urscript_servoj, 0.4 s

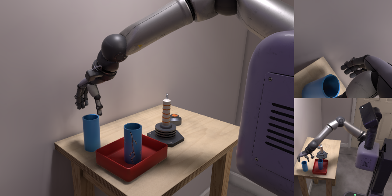R joints 122 7 49 87 90 39 -112, 569 79 129, 0 0 -100, 96 27 0, 67, tips 13 -1 105, 18 79 105, 4 79 106, -11 80 102. Torso joints 784. Base. Camera -56 356 380, 75 -58 -31, -61 -79 1
servoj([2.1332, 0.1165, 0.8477, 1.5145, 1.5704, 0.6754, -1.9563])
rq_move(43)
set_thumb([0.013, -0.001, 0.105])
set_index([0.018, 0.079, 0.105])
set_middle([0.004, 0.079, 0.106])
set_ring([-0.011, 0.080, 0.102])
set_torso([0.784])
set_base([0.000, 0.000, 0.0000])

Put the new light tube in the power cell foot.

servoj([2.0603, 0.0812, 0.7912, 1.5023, 1.4613, 0.6083, -1.8551])
rq_move(41)
